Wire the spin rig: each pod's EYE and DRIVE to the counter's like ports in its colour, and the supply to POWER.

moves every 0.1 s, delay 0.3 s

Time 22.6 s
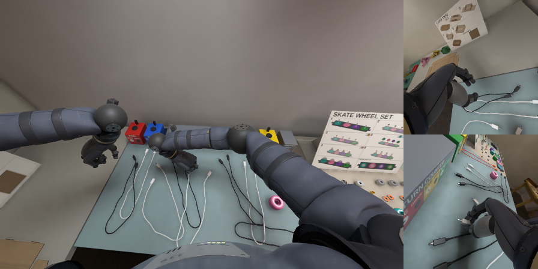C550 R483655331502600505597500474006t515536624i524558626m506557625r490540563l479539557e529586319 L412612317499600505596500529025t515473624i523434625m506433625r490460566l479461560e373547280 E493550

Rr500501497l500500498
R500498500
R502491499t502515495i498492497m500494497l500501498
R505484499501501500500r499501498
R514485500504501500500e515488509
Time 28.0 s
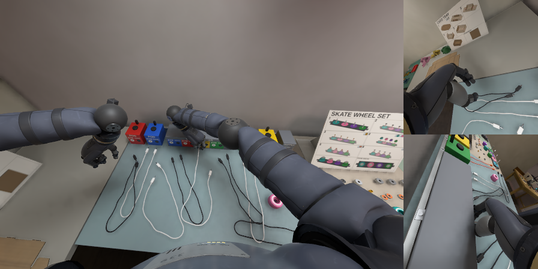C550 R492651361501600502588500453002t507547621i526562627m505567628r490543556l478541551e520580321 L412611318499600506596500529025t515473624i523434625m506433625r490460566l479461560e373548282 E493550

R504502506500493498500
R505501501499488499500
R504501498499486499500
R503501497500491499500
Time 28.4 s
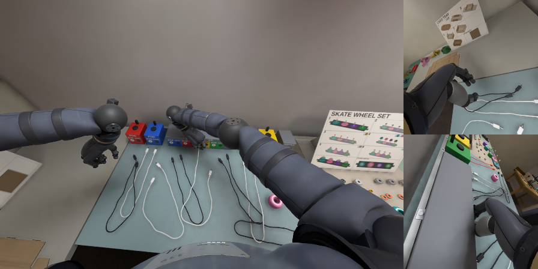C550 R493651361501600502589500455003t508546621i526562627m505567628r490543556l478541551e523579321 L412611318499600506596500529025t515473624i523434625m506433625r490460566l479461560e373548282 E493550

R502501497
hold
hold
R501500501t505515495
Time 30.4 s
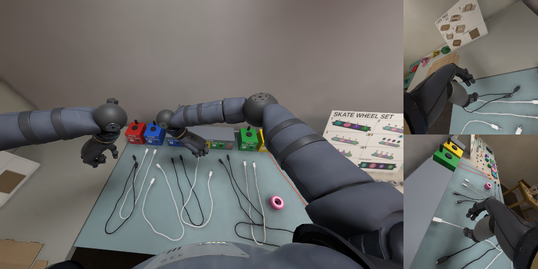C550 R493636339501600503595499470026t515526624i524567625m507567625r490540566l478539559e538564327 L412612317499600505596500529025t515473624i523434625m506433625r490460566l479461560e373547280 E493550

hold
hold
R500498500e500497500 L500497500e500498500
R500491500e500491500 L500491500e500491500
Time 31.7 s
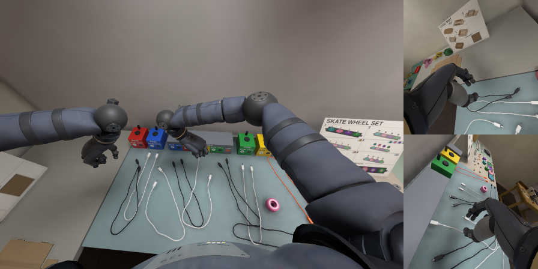C550 R492637339501600502595499470026t515526624i524567625m507567625r490540566l479539560e537563327 L412612317499600505596500529025t515473624i523434625m506433625r490460566l479461560e373548280 E493550

R504501499500499500500
R514505497500495500500e508489503
R525508495501489500500e518485504
R534510494501483500500
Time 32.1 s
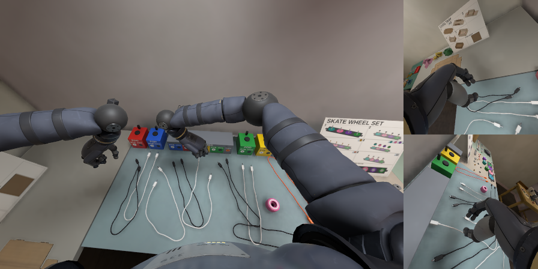C550 R492636339501600502595499470026t515526624i524567625m507567625r490540566l479539560e538563327 L412612317499600505596500529025t515473624i523434625m506433625r490460566l479461560e373548280 E493550

R539513492501478500500
R540515492501476500500
R537515493501476500500
R534518494500476500500e532502498
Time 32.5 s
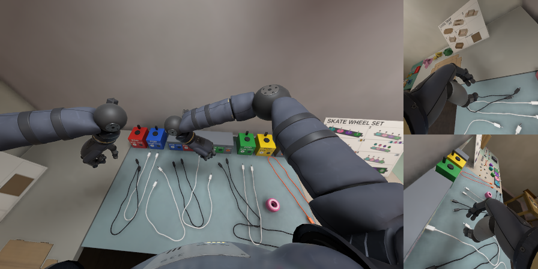C550 R500639337501600503598499482026t515526624i524567625m507567625r490540566l479539560e546558328 L412612317499600505596500529025t515473624i523434625m506433625r490460566l479461560e374547279 E493550

R531522495500477500500e529506497
R525527497500481500500
R517528500501486501500
R508524502501492500500
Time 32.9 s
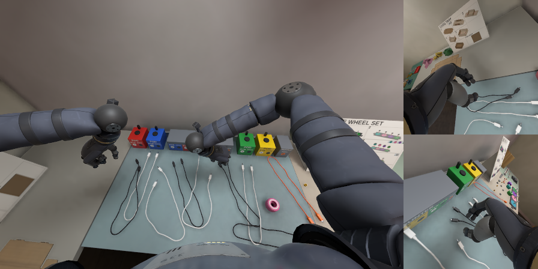C550 R517646334499600505598500518026t515526624i524567625m507567625r490540566l479539560e560558328 L412612317499600505596500529025t515473624i523434625m506433625r490460566l479461560e373548280 E493550

R501517502
R498508502500500500500
R499503500
hold
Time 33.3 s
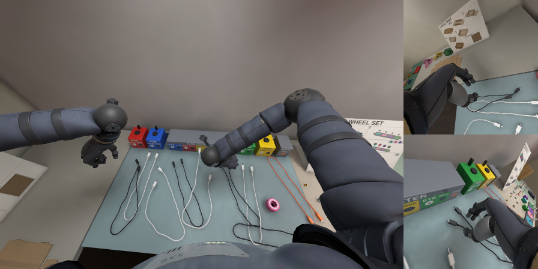C550 R526658334497600505590500544026t515526624i524567625m507567625r490540566l479539560e566562327 L412612317499600505596500529025t515473624i523434625m506433625r490460566l479461560e373548279 E493550

hold
hold
hold
R496504507e501508499
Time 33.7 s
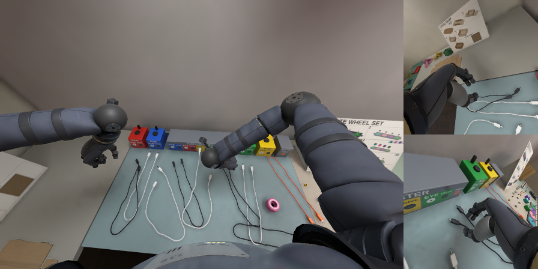C550 R526661334497600505590500544026t515526624i524567625m507567625r490540566l479539560e565564327 L412612317499600505596500529025t515473624i523434625m506433625r490460566l479461560e373548280 E493550

R494509512500499500500e500515498
R495512510e499514498
R497512506e498512498
R498512503e495509499
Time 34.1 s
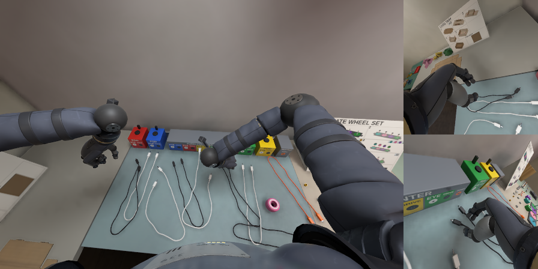C550 R525662336498600505590500544026t515526624i524567625m507567625r490540566l479539560e566565327 L412612317499600505596500529025t515473624i523434625m506433625r490460566l479461560e373548280 E493550

R499512501e496508499
R500509499
R500505500
R500502500
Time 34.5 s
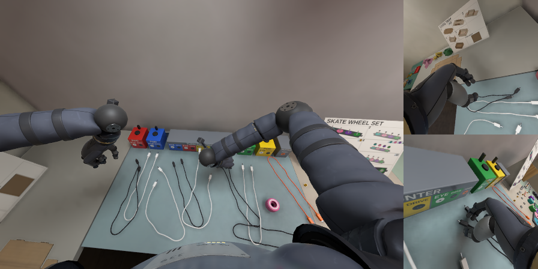C550 R524668338497600505590500545026t515526624i524567625m507567625r490540566l479539560e564570326 L412612317499600505596500529025t515473624i523434625m506433625r490460566l479461560e373548280 E493550

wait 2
Rt500504500i500495500m500496500
hold
Ri500495500m500496500
Rt500503500i500495500m500496500
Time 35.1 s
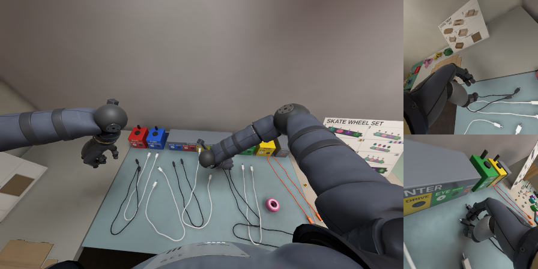C550 R524670338497600505590500545025t515526624i524567625m507567625r490540566l479539560e564572326 L412612317499600505596500529025t515473624i523434625m506433625r490460566l479461560e373548280 E493550

Rt500503500i500495500m500496500
Ri500495500m500496501
Rt500503501i500495500m500496501
Rt500503501i500495500m500496501
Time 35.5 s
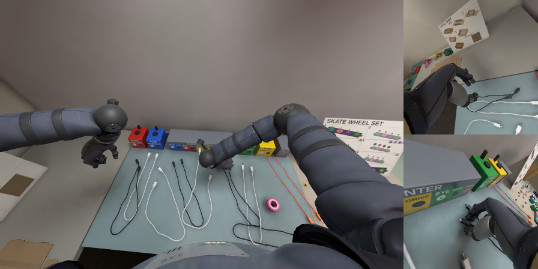C550 R524670338497600505590500545016t515530624i524561625m507562625r490540566l479539560e564572326 L412612317499600505596500529025t515473624i523434625m506433625r490460566l479461560e373548280 E493550

Rt500499500i499499500m500495500
Rm500495500
Rt500506499i499496499m500499499
Rt501515496i499493498m499498498r500501498l500500499
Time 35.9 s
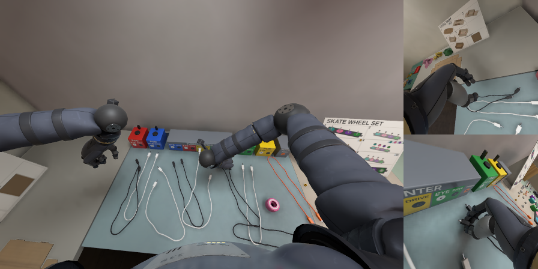C550 R524670339498600505590500545009t515533625i525556626m507557625r490540566l479539560e564572326 L412612317499600505596500529025t515473624i523434625m506433625r490460566l479461560e373548280 E493550

Rt502520494i499491497m499496497r500500497l500500497
Rt502520493i498490496m499492496
Rr500500497l501500497
Rr500500497
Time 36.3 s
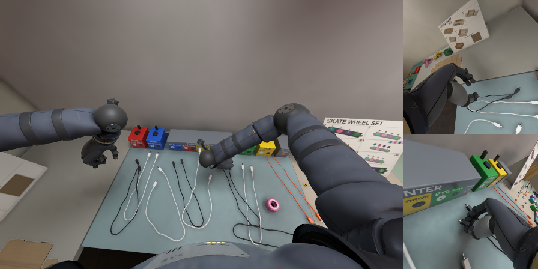C550 R524670338497600505590500545007t515533625i524555626m506555625r490540565l479539559e564572326 L412612317499600505596500529025t515473624i523434625m506433625r490460566l479461560e373548280 E493550

Rl501500498
Rr500500497l500500498
hold
Rr500501497l500500498
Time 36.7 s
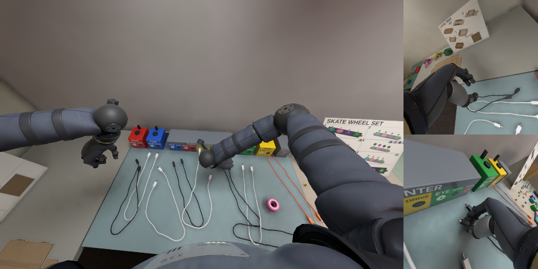C550 R524670338497600505590500545005t514534624i524555626m506555625r490540561l479540556e564572326 L412612317499600505596500529025t515473624i523434625m506433625r490460566l479461560e373548280 E493550

R501498500
R501493499l500501498
R501487498
R502481498r499501499
R501483498
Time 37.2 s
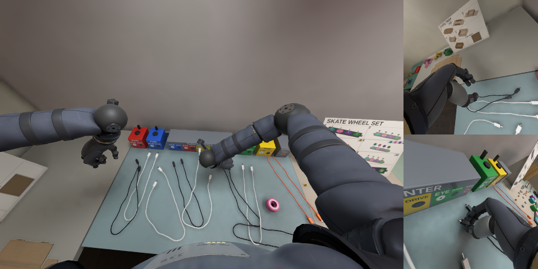C550 R524669338497600505590500545005t514535624i524555626m506555625r491541558l479540553e564572326 L412612317499600505596500529025t515473624i523434625m506433625r490460566l479461560e373548280 E493550

R500492498r499501499l500501499
hold
R501500500
Rr500502499
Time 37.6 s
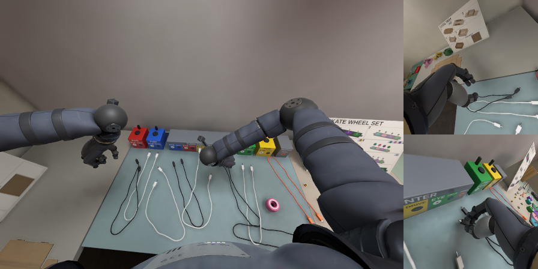C550 R524662337497600505589500545005t514535624i524555626m506555625r490541557l479541552e566568326 L412612317499600505596500529025t515473624i523434625m506433625r490460566l479461560e373548280 E493550

R500494500500501500500
R499483500500504500500
R493477498501510500500
R485477495502516501500
R479483492502520501500
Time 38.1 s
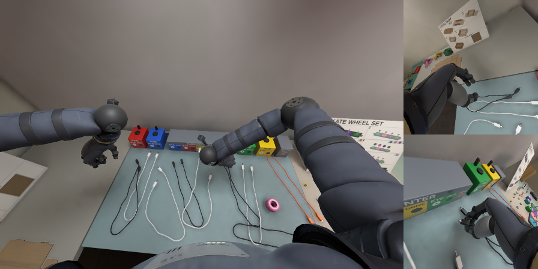C550 R524660337497600505590500543005t514535624i524555626m506555625r490543556l478542551e567567326 L412612317499600505596500529025t515473624i523434625m506433625r490460566l479461560e373548279 E493550

R476491491502522501500
R475497491502522501500
R475501492502522501500
R475505491502521500500
